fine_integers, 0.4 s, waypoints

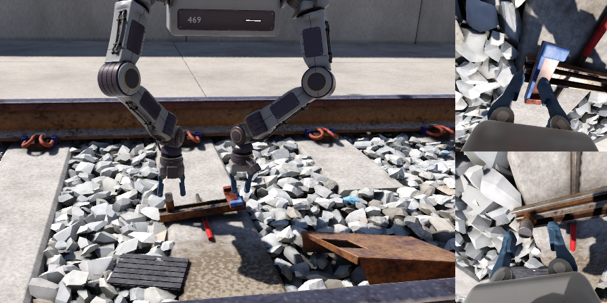R 37 -145 91, 0 0 -100, 1 100 0, 52. L 43 68 94, -1 0 -100, -1 -100 0, 22. Base. Camera 1465 -278 737, -92 19 -34, 19 98 3
3715,-14512,9061,-174,-31380,20,5173,4345,6822,9370,31409,-146,-86,2161,0,0,0

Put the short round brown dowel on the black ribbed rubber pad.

3557,-14886,7453,-184,-31351,-1578,5973,3730,5859,9096,32508,-158,39,4161,6,-1,0
